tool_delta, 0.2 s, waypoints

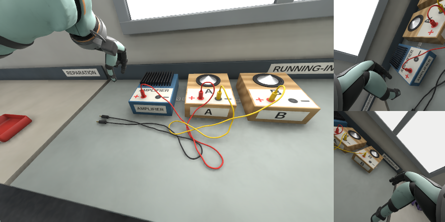R 426 100 38, 0 100 0, 32 0 95, 81, tips 13 -10 103, 18 89 104, 3 90 105. L -158 154 336, -26 96 9, -31 1 -95, 19, tips 13 -17 105, 13 -61 105, 6 -36 63. Base. Head 20 25. Camera 360, -8 68 72, 99 11 0

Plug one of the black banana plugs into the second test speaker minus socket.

R500500500 L454514523500484502501t500500500i500500500m500500500 B500500500
